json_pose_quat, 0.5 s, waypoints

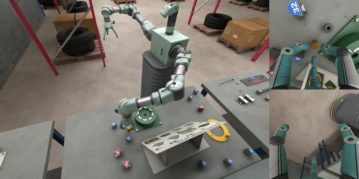R 385 -521 1153, 0 0 -100, 0 100 0, 142, tips 0 -82 147, 71 41 147, -71 41 147. L 571 405 919, -1 0 -100, -50 -87 1, 41, tips 0 29 147, 25 -14 147, -25 -14 147. Base. Camera 694 776 1702, -29 -62 -73, -91 42 0
{"right": {"position": [0.385, -0.521, 1.153], "rotation": [0.000, -0.001, -1.000, -0.001], "gripper": 0.142, "thumb": [0.000, -0.082, 0.147], "index": [0.071, 0.041, 0.147], "middle": [-0.071, 0.041, 0.147]}, "left": {"position": [0.571, 0.405, 0.919], "rotation": [0.003, 0.966, -0.259, -0.003], "gripper": 0.041, "thumb": [0.000, 0.029, 0.147], "index": [0.025, -0.014, 0.147], "middle": [-0.025, -0.014, 0.147]}, "base": [0.000, 0.000, 0.000]}

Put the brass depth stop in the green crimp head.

{"right": {"position": [0.385, -0.520, 1.153], "rotation": [0.000, -0.001, -1.000, 0.000]}, "left": {"position": [0.569, 0.405, 0.881]}}
